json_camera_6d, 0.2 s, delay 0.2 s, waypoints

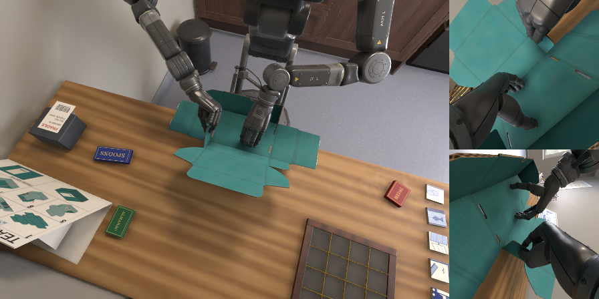R -56 -67 799, -11 92 37, 98 17 -12, 0, tips 15 40 123, 17 52 123, 7 45 63, -10 43 56, -22 42 51. L 93 -66 857, -2 42 91, 47 -80 38, 82, tips 15 2 124, 21 -96 125, 4 -93 125, -12 -96 122, -28 -97 106. Base. Camera 1590, 1 -41 -91
{"right": {"position": [-0.056, -0.067, 0.799], "rotation": [0.178, -0.351, 0.919, 0.978, 0.170, -0.125], "gripper": 0.000, "thumb": [0.015, 0.040, 0.123], "index": [0.017, 0.052, 0.123], "middle": [0.007, 0.045, 0.063], "ring": [-0.010, 0.043, 0.056], "little": [-0.022, 0.042, 0.051]}, "left": {"position": [0.093, -0.066, 0.857], "rotation": [-0.881, -0.436, 0.186, 0.474, -0.797, 0.375], "gripper": 0.082, "thumb": [0.015, 0.002, 0.124], "index": [0.021, -0.096, 0.125], "middle": [0.004, -0.093, 0.125], "ring": [-0.012, -0.096, 0.122], "little": [-0.028, -0.097, 0.106]}, "base": [0.000, 0.000, 0.000]}

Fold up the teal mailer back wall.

{"right": {"position": [-0.045, -0.079, 0.815], "rotation": [0.199, -0.348, 0.916, 0.962, 0.250, -0.114], "gripper": 0.000, "thumb": [0.019, 0.064, 0.111], "index": [0.022, 0.029, 0.111], "middle": [0.007, 0.045, 0.063], "ring": [-0.010, 0.043, 0.056], "little": [-0.021, 0.041, 0.052]}, "left": {"position": [0.096, -0.063, 0.873], "rotation": [-0.878, -0.441, 0.186, 0.478, -0.821, 0.313], "gripper": 0.087, "thumb": [0.015, 0.002, 0.125], "index": [0.021, -0.096, 0.125], "middle": [0.005, -0.104, 0.127], "ring": [-0.012, -0.097, 0.122], "little": [-0.028, -0.097, 0.106]}, "base": [0.001, 0.000, 0.000]}
